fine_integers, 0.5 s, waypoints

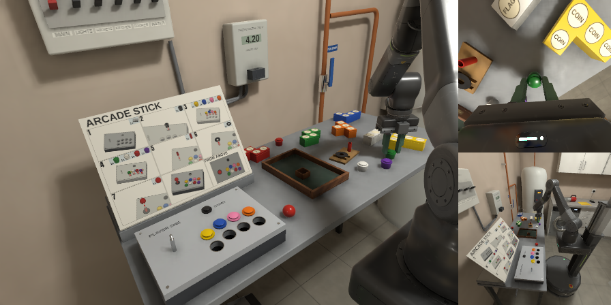R 395 -419 834, 0 0 -100, -59 -81 0, 32. Base. Camera -24 470 1305, 77 -45 -46, -54 -84 -9
39484,-41891,83364,-29866,9730,-22,3171,0,0,0

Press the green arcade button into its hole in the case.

39389,-38329,89898,-29870,9734,-30,0,0,6,-1
